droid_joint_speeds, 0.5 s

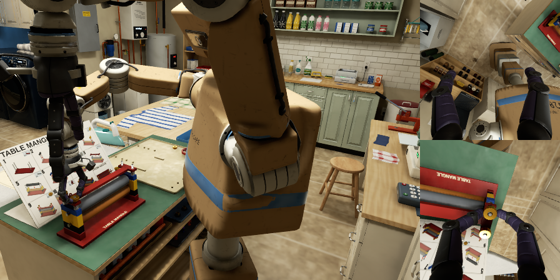R joints 99 13 -113 76 -71 13 93, 453 -181 178, 0 0 -100, 50 87 1, 21, tips 0 -19 145, 0 19 146. L joints 165 11 -140 92 -70 71 -121, 340 232 520, 0 0 -100, 0 -100 0, 126, tips 0 75 146, 0 -74 147. Torso joints 689. Base. Camera 219 705 725, -20 -90 -38, -98 20 4

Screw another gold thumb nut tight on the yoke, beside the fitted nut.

[-0.02, 0.00, 0.05, -0.02, -0.04, -0.03, 1.73, 0.95, 0.000, 0.000, 0.000, 0.000, 0.000, 0.000, 0.00, -0.01, -0.01, -0.01, 0.00, 0.01, -0.01, 0.00, 0.000, 0.000, 0.000, 0.000, 0.000, 0.000, -0.001, 0.000, 0.000, 0.000]
